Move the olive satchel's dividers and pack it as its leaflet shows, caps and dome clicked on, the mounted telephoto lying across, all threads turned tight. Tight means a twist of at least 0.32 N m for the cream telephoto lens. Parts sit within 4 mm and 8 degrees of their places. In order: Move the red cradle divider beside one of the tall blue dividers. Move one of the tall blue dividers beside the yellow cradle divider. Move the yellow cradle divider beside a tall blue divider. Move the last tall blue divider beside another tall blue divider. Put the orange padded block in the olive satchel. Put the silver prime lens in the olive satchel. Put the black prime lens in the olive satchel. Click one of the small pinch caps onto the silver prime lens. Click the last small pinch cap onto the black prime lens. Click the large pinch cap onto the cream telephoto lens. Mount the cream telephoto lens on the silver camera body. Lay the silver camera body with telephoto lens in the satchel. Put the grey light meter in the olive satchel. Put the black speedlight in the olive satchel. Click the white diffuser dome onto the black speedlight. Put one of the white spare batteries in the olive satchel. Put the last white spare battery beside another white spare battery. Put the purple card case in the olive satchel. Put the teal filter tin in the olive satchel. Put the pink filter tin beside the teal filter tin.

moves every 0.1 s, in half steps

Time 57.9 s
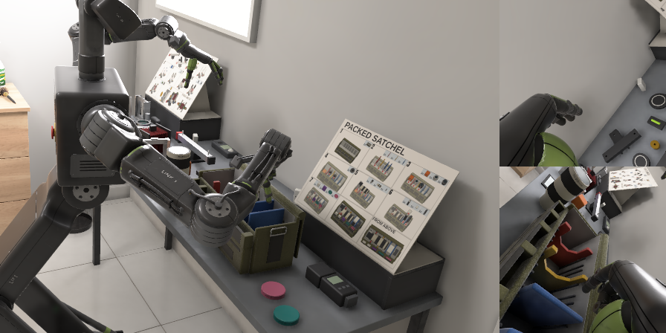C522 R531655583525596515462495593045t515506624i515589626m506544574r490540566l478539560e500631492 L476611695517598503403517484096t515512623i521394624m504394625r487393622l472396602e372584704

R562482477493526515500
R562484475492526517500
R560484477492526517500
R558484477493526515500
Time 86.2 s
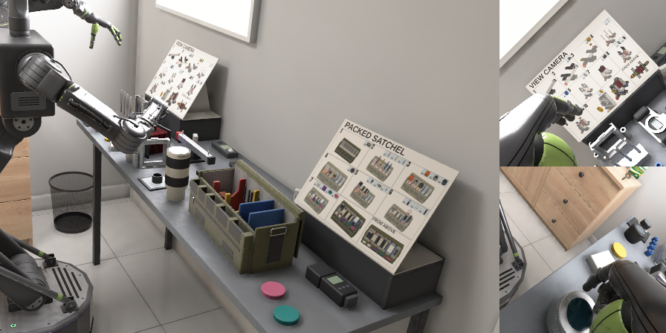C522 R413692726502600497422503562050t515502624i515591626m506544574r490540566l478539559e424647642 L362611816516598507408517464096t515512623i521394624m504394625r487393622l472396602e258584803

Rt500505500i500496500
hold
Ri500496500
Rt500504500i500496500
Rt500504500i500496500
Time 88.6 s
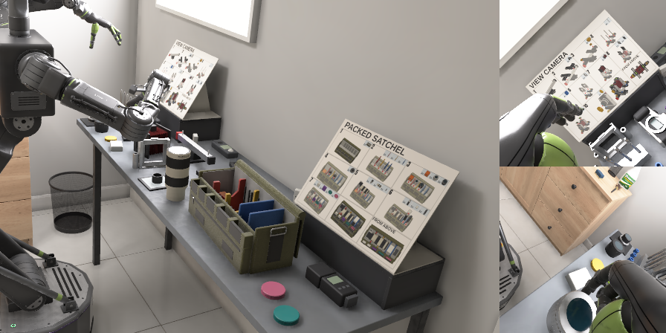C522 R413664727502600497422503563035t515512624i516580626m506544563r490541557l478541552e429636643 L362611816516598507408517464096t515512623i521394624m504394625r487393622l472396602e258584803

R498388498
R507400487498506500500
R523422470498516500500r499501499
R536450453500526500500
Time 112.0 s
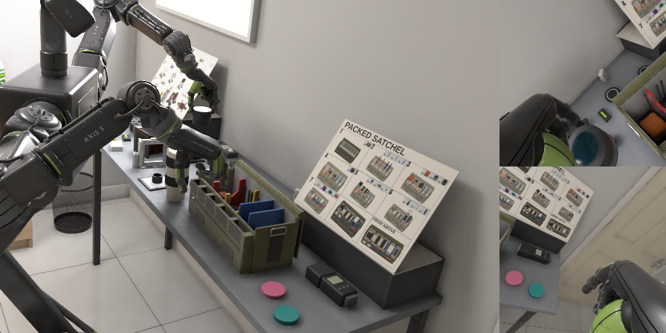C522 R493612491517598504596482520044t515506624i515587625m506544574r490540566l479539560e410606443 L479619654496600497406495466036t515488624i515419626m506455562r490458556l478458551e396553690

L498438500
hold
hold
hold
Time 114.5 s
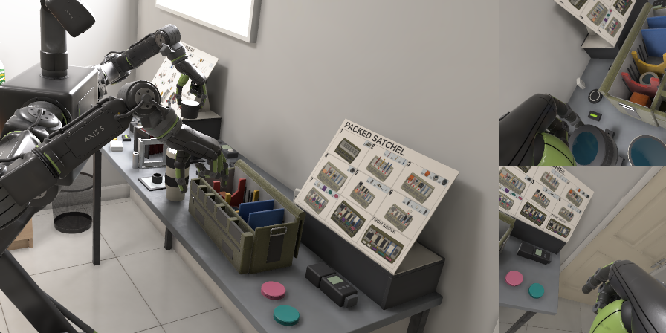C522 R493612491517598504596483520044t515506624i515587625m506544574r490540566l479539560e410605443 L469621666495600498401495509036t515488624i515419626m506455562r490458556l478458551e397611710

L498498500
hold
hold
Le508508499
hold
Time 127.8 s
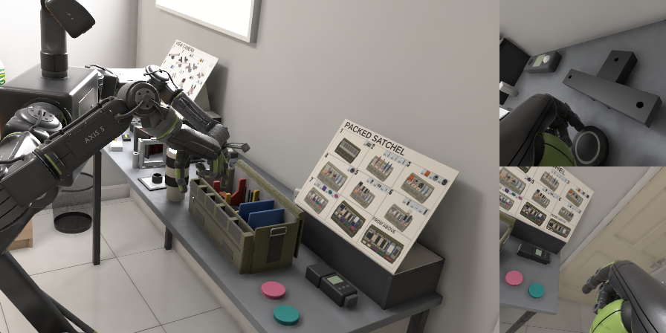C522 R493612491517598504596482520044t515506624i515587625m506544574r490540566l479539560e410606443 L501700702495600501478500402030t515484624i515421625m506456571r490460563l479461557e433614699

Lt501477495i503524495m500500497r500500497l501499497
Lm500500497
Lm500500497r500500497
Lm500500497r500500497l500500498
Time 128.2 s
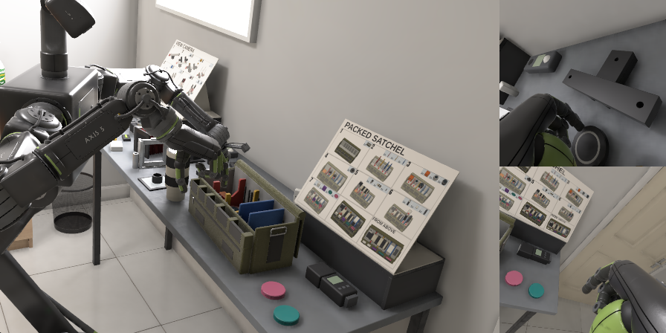C522 R493612491517598504596482520044t515506624i515587625m506544574r490540566l479539560e410606443 L501700702495600501478500402030t515484624i515421625m506456567r491460560l479460554e433614699

L498486500
L498460500m500500497r500499497l500499498
L500428500
L498406498e483462513
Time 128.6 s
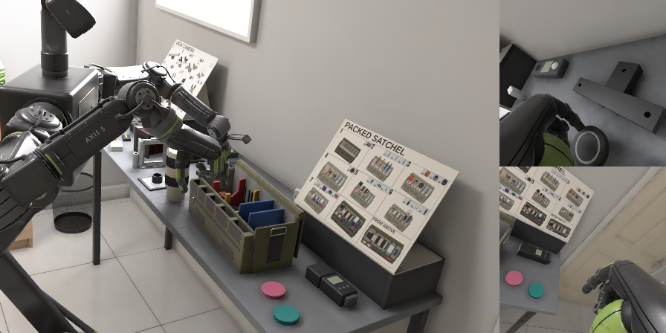C522 R493612491517598504596483520044t515506624i515587625m506544574r490540566l479539560e410606443 L501689702495600501478500402030t515484624i515421625m506456564r491459557l479459552e431611700

L498394498t502477495m500499498r499499499l500499499
L498390498498500500500
L497400486498504500500
L495412465498512502500r500499499
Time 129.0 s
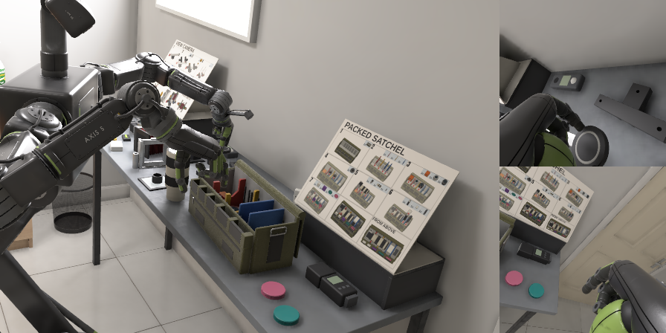C522 R493612491517598504596483520044t515506624i515587625m506544574r490540566l479539560e410606443 L501667700496600500476499403031t515484624i515421625m506455562r490458557l478458551e426604703

L493436441500524502500
L491464419500532500500e498484500
L488482407500536500500
L488486405500538500500
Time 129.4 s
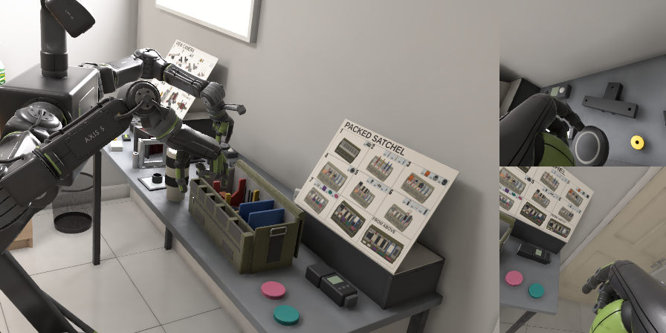C522 R493612491517598504596483520044t515506624i515587625m506544574r490540566l479539560e410606443 L499660682496600502454500411031t515484624i515421625m506455562r490458556l479458551e425601703

L492486409500538500500
L497484411498538500500
L501486414498538500500
L501486416498538500500e528484482
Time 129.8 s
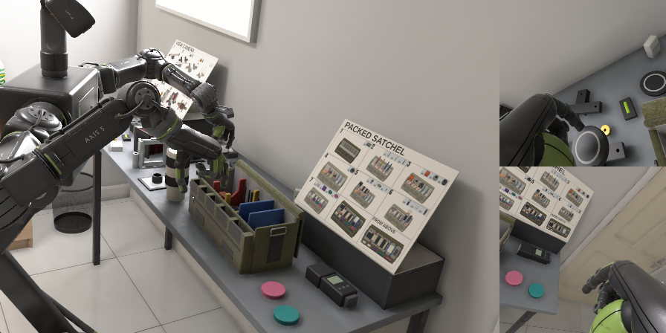C522 R493612491517598504596483520044t515506624i515587625m506544574r490540566l479539560e410606443 L499657663496600503430500428031t515484624i515421625m506455562r490458556l479458551e429600701

L503484416500538500500
L507482418500538500500
L513484421498538500500
L517486423498538500500
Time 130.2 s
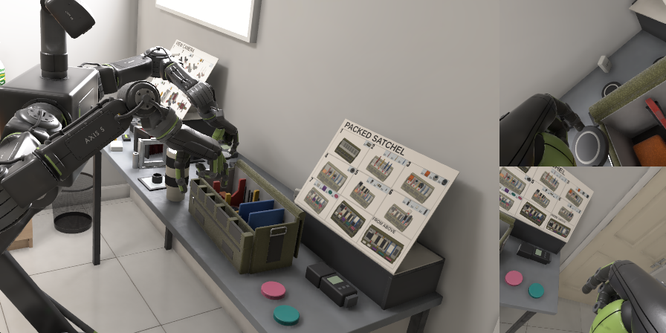C522 R493612491517598504596482520044t515506624i515587625m506544574r490540566l479539560e410606443 L501654646497600504413500451031t515484624i515421625m506455562r490458556l479458551e436597697

L518486425498538500500
L518484427498538500500
L522484430498538500500e532488473
L526486432498538500500e533488471
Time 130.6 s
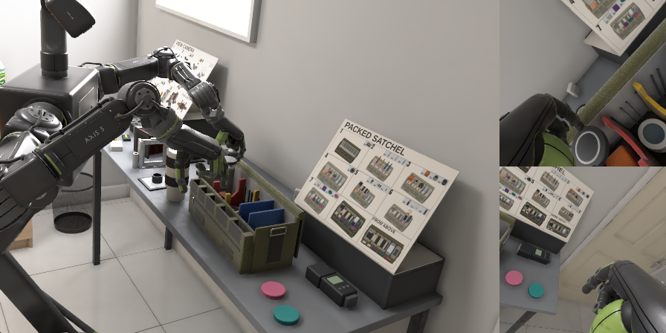C522 R493612491517598504596482520044t515506624i515587625m506544574r490540566l479539560e410606443 L505651629498600505403499478031t515484624i515421625m506455562r490458556l479458551e443595691

L532484434498536498500e533492469
L534486435500538498500e531496470
L529498444500534498500e529500470
L519524460498524500500e522514480
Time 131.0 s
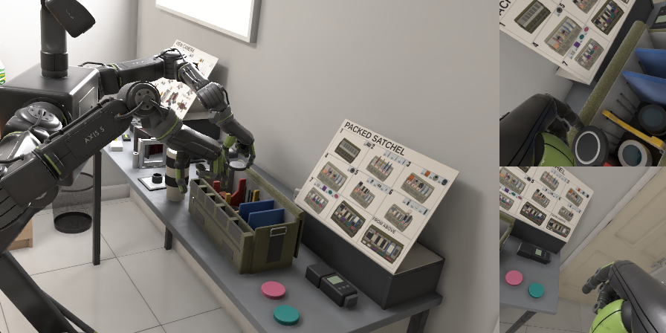C522 R493612491517598504596483520044t515506624i515587625m506544574r490540566l479539560e410606443 L512650616499600506400499503031t515484624i515421625m506455562r490458556l479458551e450594684

L510534477498514500500e515518487
L503518492e506508495
hold
hold
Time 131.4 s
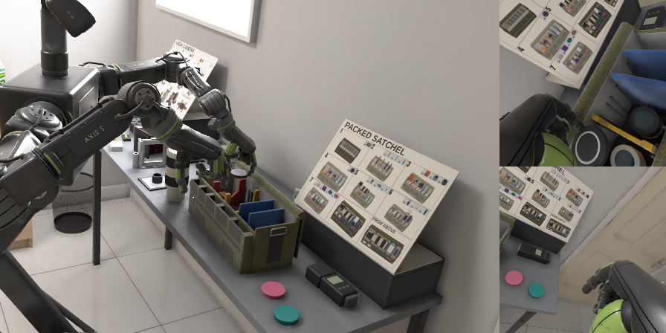C522 R493612491517598504596482520044t515506624i515587625m506544574r490540566l479539560e409605443 L513654614499600505400499508031t515484624i515421625m506455562r490458556l479458551e452596682

hold
L500498502
L498500502
L492510503500502496500
L487524507503502494500
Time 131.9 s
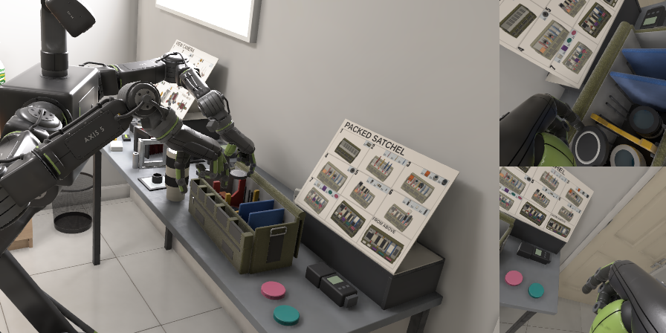C522 R493612491517598504596483520044t515506624i515587625m506544574r490540566l479539560e409605443 L513656614501600505400501508031t515484624i515421625m506455562r490458556l479458551e452597683

L489542507
L496560504
L498576502
L498584502t503477495r500499500e509538493
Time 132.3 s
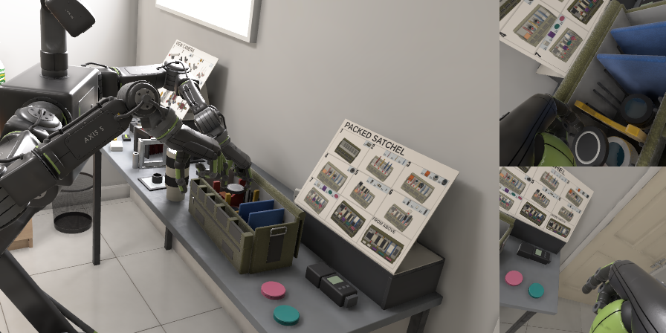C522 R493612491517598504596483520044t515506624i515587625m506544574r490540566l479539560e410605443 L512670614502600506400501508031t515484624i515421625m506455562r490458556l479458551e453603683

L498580502
L498564502
L498544502
L498528504
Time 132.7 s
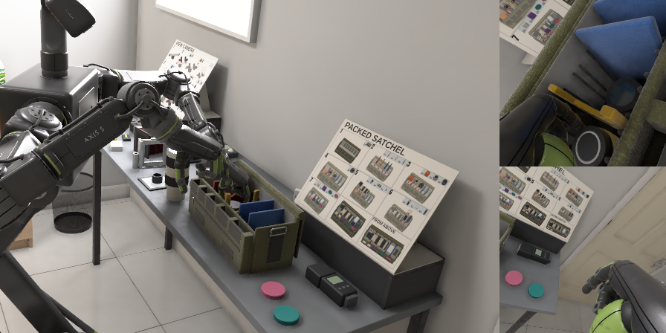C522 R493612491517598504596482520044t515506624i515587625m506544574r490540566l479539560e410605443 L512683614502600505400501509031t516484624i515421625m506455562r490457556l479458551e454610681

L498518504
L498516504500498500500
L498516504
L498520504
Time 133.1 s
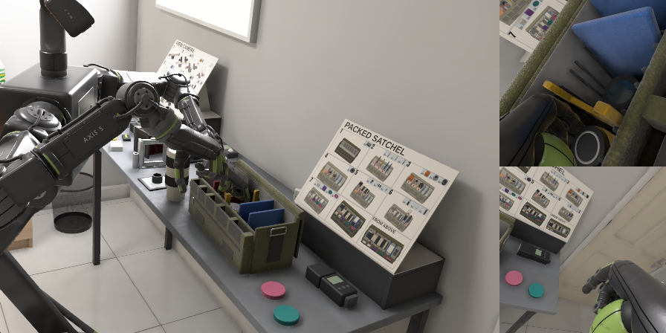C522 R493612491517598504596482520044t515506624i515587625m506544574r490540566l479539560e410605443 L512684614502600506400502508031t516484624i515421625m506455562r490457556l479458551e454612681

L498526504
L496530506
L496528506
hold
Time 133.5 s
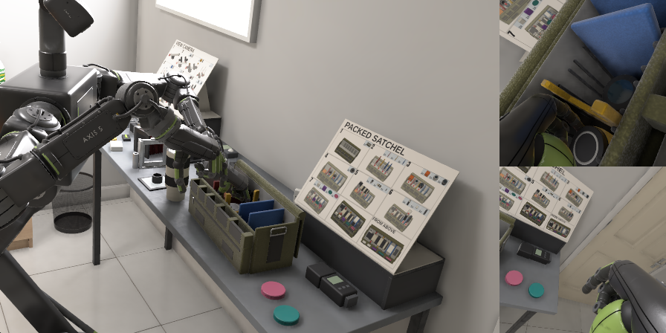C522 R493612491517598504596482520044t515506624i515587625m506544574r490540566l479539560e410606443 L513685614503600505400503508032t515485624i515422624m506455562r490457556l479458551e454613681

L494512505
L494500505e502490498
L496494504e502490498
L496488504t501476496e500494500
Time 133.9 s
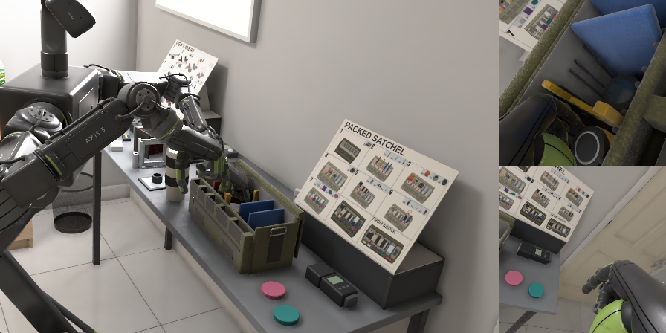C522 R493612491517598504596483520044t515506624i515587625m506544574r490540566l479539560e410606443 L512685614502600506400501508031t516485624i515422625m506455562r490457556l479458551e454612681

L496484504e498492504
L496482502
hold
L498492502
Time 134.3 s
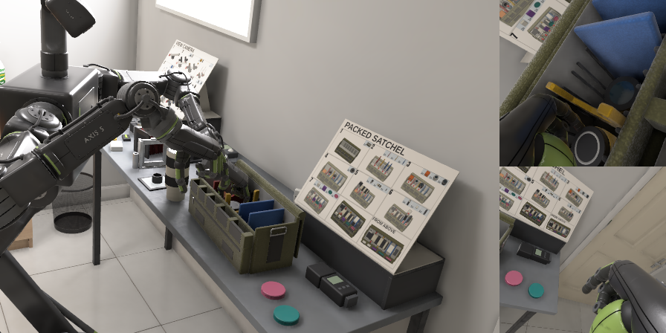C522 R493612491517598504596482520044t515506624i515587625m506544574r490540566l479539560e410606443 L512683614501600506400501508031t516485624i515422625m506455562r490457556l479458551e454611681

hold
hold
L500502500498500498500
L502506498
L500506498498500500500
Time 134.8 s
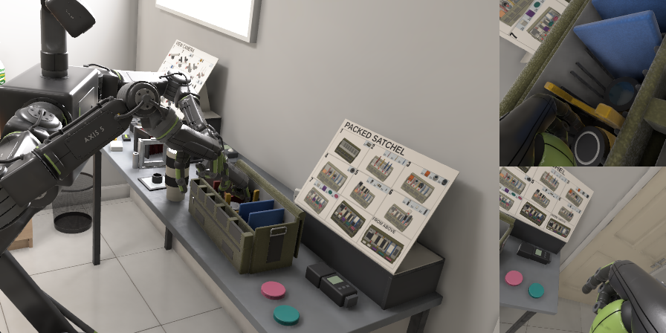C522 R493612491517598504596482520044t515506624i515587625m506544574r490540566l479539560e410606443 L512684614502600505400502508031t515485624i515422625m506455562r490457556l479458551e454611681

hold
hold
hold
Lt500487499i501512499
Lt500499500i500501500
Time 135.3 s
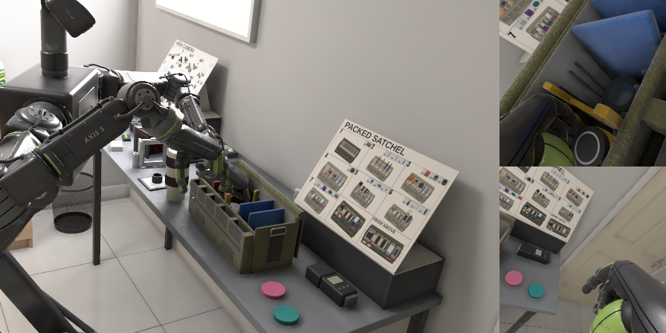C522 R493612491517598504596482520044t515506624i515587625m506544574r490540566l479539560e410606443 L512684614502600505400502508032t515485625i515421625m506455562r490457556l479458551e454612681

Lt500502500i500498500
Lt500504500i500496500
Lt500507500i500493500m500501503r500501502l500501501
Li500495500m500501507r500500504l501503503
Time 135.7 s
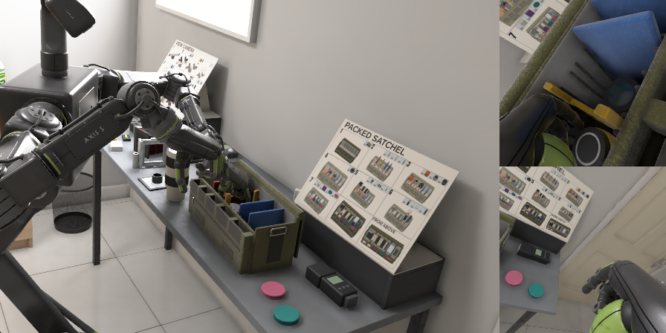C522 R493612491517598504596482520044t515506624i515587625m506544574r490540566l479539560e410606443 L512684614502600505400502508040t515491625i515416625m506456564r490458557l478459551e454612681

Lt500503499i500498500m500501509r500501504l500502505
Lr500503504
L498488502t500499500m500500505r500503504l500500502
L498470502r500502504l500500502
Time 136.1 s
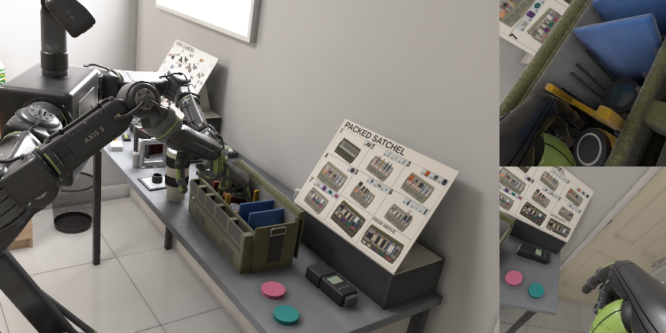C522 R493612491517598504596483520044t515506624i515587625m506544574r490540566l479539560e410606443 L512682614502600505400502508042t515492624i515415625m506457573r490461563l478461556e454611681

L498450500498500500500r500500502
L498432500m500500501r500500502l500500502
L498418500e496458504
L498410500r500499502l501500502e494446505
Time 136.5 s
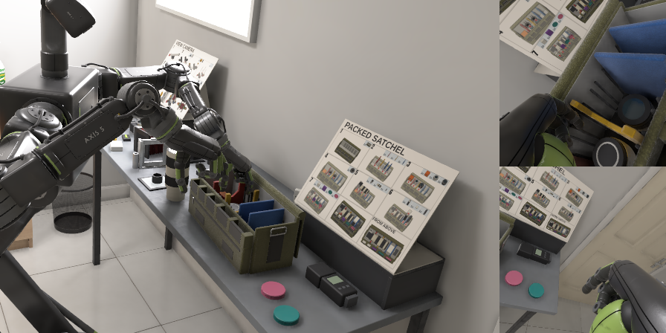C522 R493612491517598504596483520044t515506624i515587625m506544574r490540566l479539560e410606443 L512668614502600504400502508041t515492625i515415625m506457574r490461565l478461558e453605683

L498410500
L498416502
L498440502
L498472502
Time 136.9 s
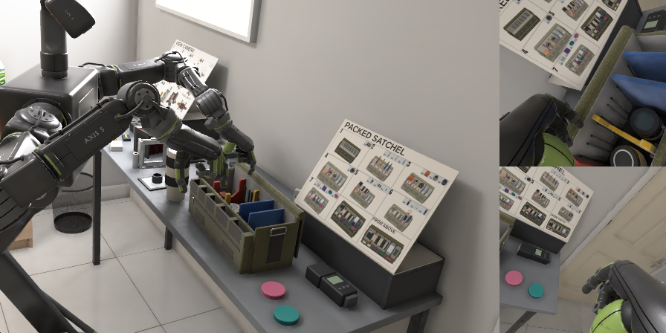C522 R493612491517598504596482520044t515506624i515587625m506544574r490540566l479539560e410606443 L512653614502600505400502508041t515492625i515415625m506457574r490460566l479461559e451596683

hold
hold
hold
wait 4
L515494513494504501500t500504500i500496501
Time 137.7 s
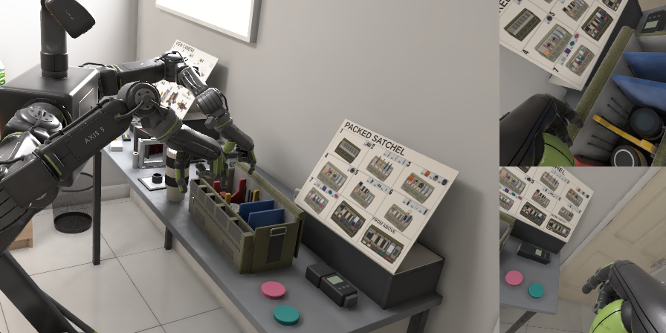C522 R493612491517598504596482520044t515506624i515587625m506544574r490540566l479539560e410606443 L513653614502600504400502508041t515492625i515415625m506457574r490460566l479461559e451596683

L534488527488508503500
L553484539482510504500i500497500
L562480545477510506500
L570476548476512504500e493506507
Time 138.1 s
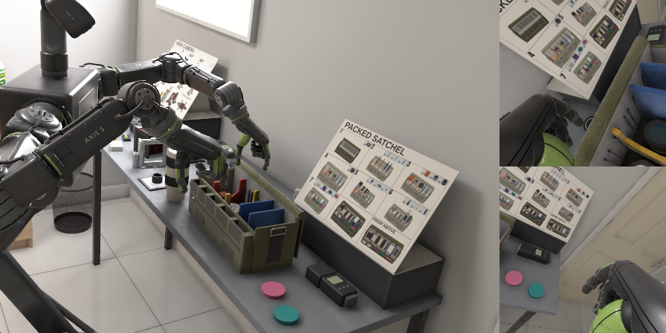C522 R493612491517598504596482520044t515506624i515587625m506544574r490540566l479539560e410606443 L525649621497599490401498516047t515495625i515411625m506457574r490460566l479461559e449598687

L572478548476512504500
L565478544478510504500
L551484534480508502500
L528490520488506501500
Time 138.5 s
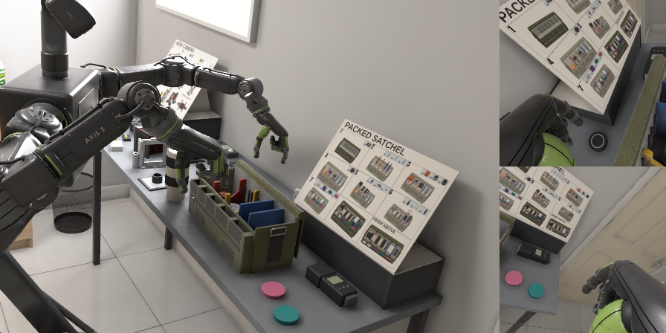C522 R493612491517598504596483520044t515506624i515587625m506544574r490540566l479539560e410606443 L538646629492597475403498523047t515496625i515411625m506457574r490460566l479461559e450601685

hold
hold
L496496502
hold
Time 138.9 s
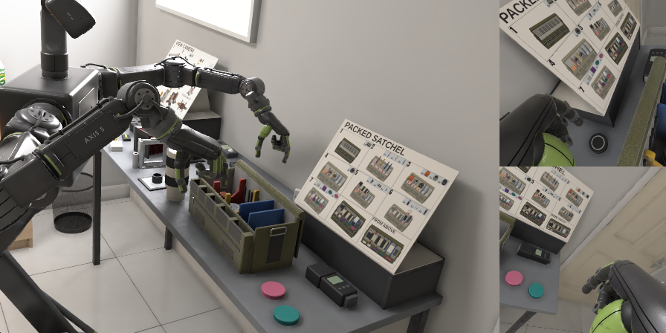C522 R493612491517598504596482520044t515506624i515587625m506544574r490540566l479539560e410606443 L538645629492597475403498524047t515496625i515411625m506457574r490460566l479461559e451602685

hold
B500503497
B501512490
B501525480
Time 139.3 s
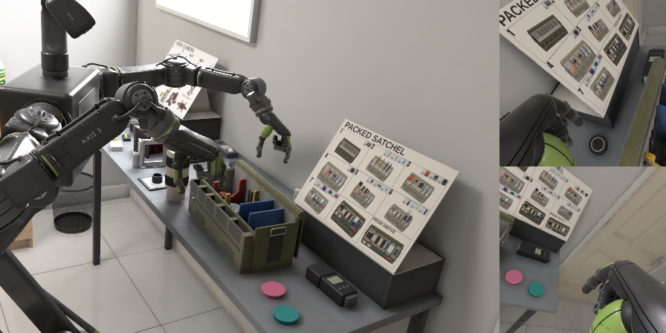C522 R491612491517598504597482518044t515506624i515587625m506544574r490540566l479539560e409606444 L539645628492597476403498526047t515496625i515411625m506457574r490460566l479461559e452602686

B502538470
B503548462
B504554457
B505557454
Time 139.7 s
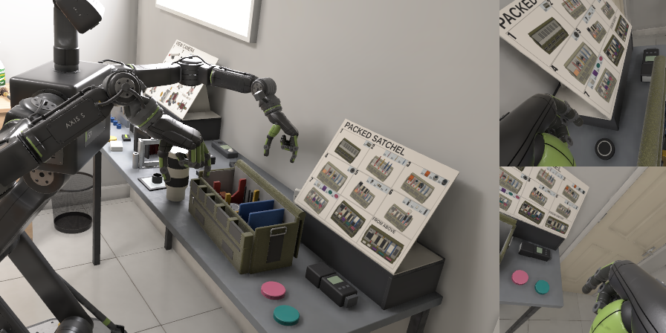C522 R482611503518598501598482507044t515506624i515587625m506544574r490540566l479539560e396606462 L545646633489596476407498537047t515496625i515411625m506457574r490460566l479461559e464602698

B505557454
B504554457
B503547462
B503537470
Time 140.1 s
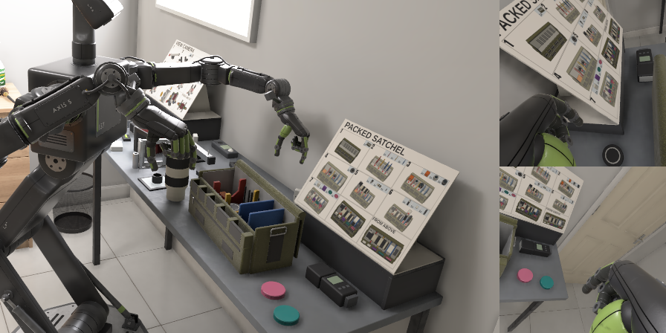C522 R474611513517598499598483495044t515506624i515587625m506544574r490540566l479539560e382606485 L553646634486596478412498548047t515496625i515411625m506457574r490460566l479461559e481602709

B502526479
B500513490
hold
hold
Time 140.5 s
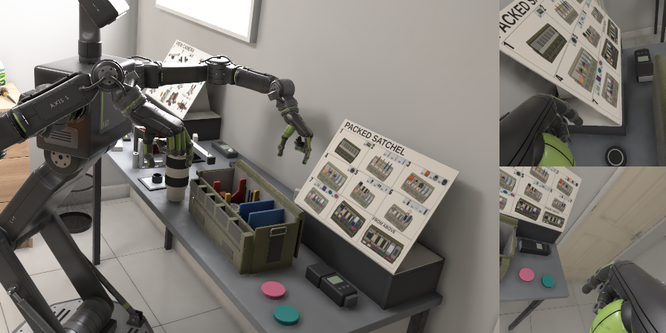C522 R472612515517598499598483492044t515506624i515587625m506544574r490540566l479539560e378606492 L554646634485597478414498550047t515496625i515411625m506457574r490460566l479461559e487601712

hold
hold
hold
hold
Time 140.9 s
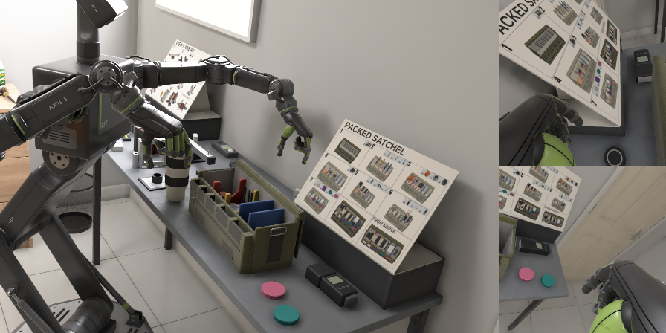C522 R472612515517598499598482492044t515506624i515587625m506544574r490540566l479539560e379606492 L554646634485597478414498550047t515496625i515411625m506457574r490460566l479461559e486602712

hold
hold
L496528502
L494560505
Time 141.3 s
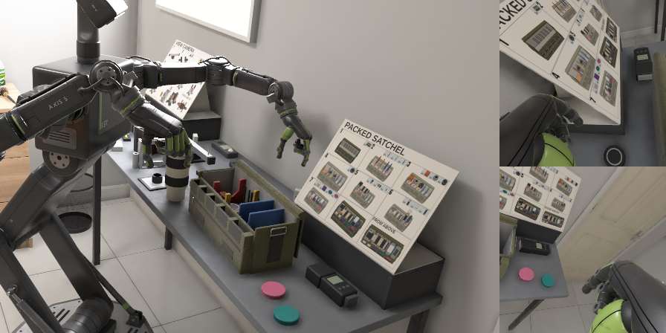C522 R472612515518598499598482492044t515506624i515587625m506544574r490540566l479539560e379606492 L554648634485597478414498550047t515496625i515411625m506457574r490460566l479461559e486603713

L493576509
L495574510
L493574507
L494574505502500500500e503526494
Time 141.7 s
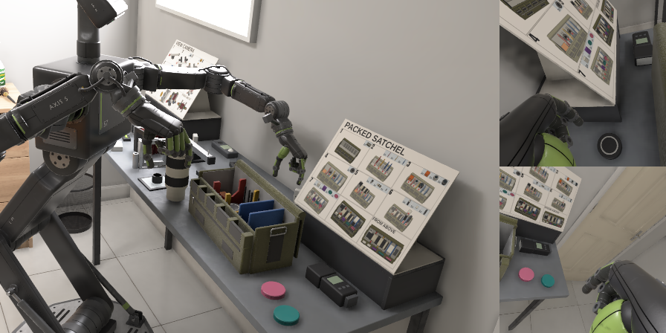C522 R472612515517598499598483492044t515506624i515587625m506544574r490540566l479539560e379606492 L553666635485596478414498550047t515496625i515411625m506457574r490460566l479461559e486610714

L500572496e505524484
L507570487
L510568481
L512566479
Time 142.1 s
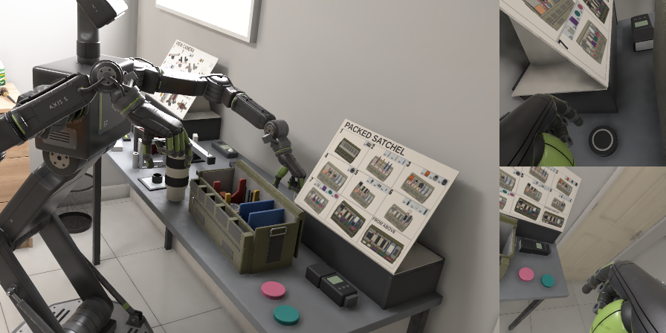C522 R472612515517598499598482492044t515506624i515587625m506544574r490540566l479539560e379606492 L555682632484596479414497551047t515496625i515411625m506457574r490460566l479461559e488617709

L514566477
L514564477500498498500
L510556479
L509544483
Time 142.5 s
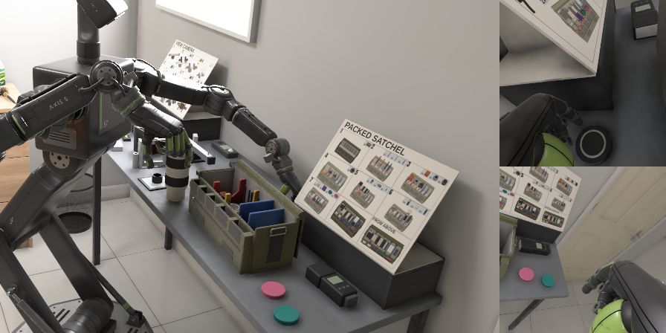C522 R472612515517598499598483492044t515506624i515587625m506544574r490540566l479539560e379606492 L558695627485597479414497550047t515496625i515411625m506457574r490460566l479461559e489625700

L507532489
L504524494
L500512498
hold
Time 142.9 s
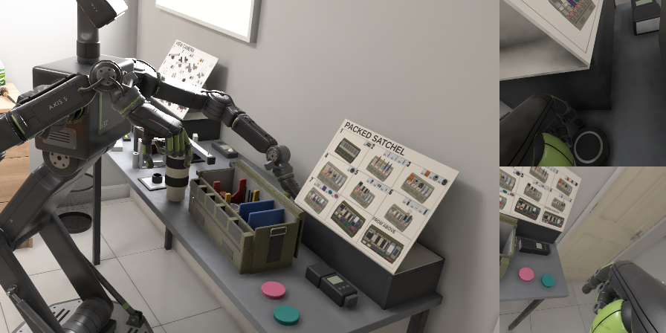C522 R472612515518598499598482492044t515506624i515587625m506544574r490540566l479539560e379606492 L559699625486597478413498550047t515496625i515411625m506457574r490460566l479461559e489629696

hold
L498502502i500499500
Lt500496500i500506500
L498502500
L496502498t500496500i500506500
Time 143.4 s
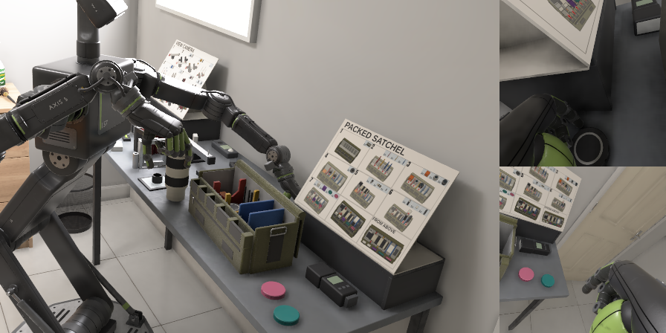C522 R472612515517598499598483492044t515506624i515587625m506544574r490540566l479539560e379606492 L559699624486597478413499550042t515492625i515414625m506457574r490460566l479461559e490629695

Lt500496500i500506500e503494494
Li501506501
Lt500497500
Lt500497500i500505500
Lt500497500
Lt500497500
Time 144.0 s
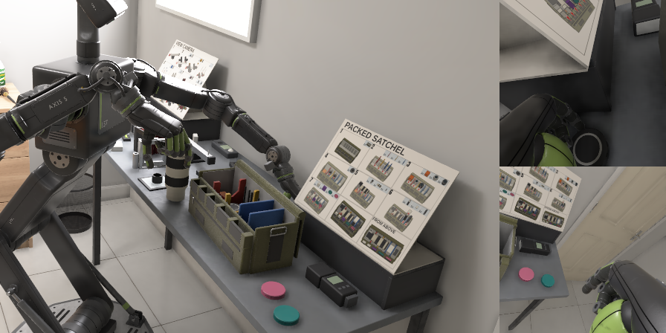C522 R472612515517598499598483492044t515506624i515587625m506544574r490540566l479539560e378606492 L559699624486597478413499550035t515488625i515419625m506457574r490460566l479461559e490628695

L496502504t500496500i500505500
Lt500501500i500501500
Lt501493499i501509499m500500499r500500499l500500499
Lt501484498i502518498m500500497r500500497l500500498
Lt501477496i502524496l500500497
Lm500500497r500500497
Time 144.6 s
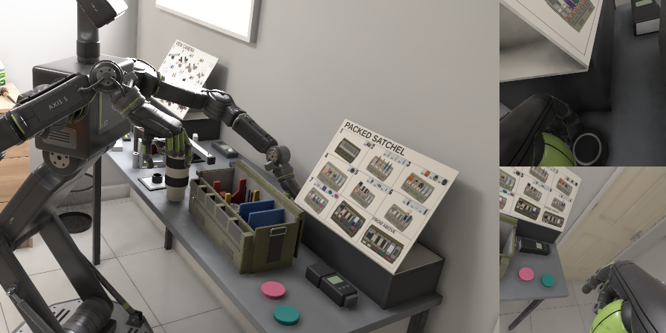C522 R472612515517598499598482492044t515506624i515587625m506544574r490540566l479539560e379606492 L559699624486597478413499550031t515485624i515422625m506456571r491460564l479461557e490628695

L494494505t501476495i502524495m500500497r500500497l501499498
L491478511m500500497l501499498
L488456519m500500497r499500497l501499498
L486440525m500500497r499500497l500500498
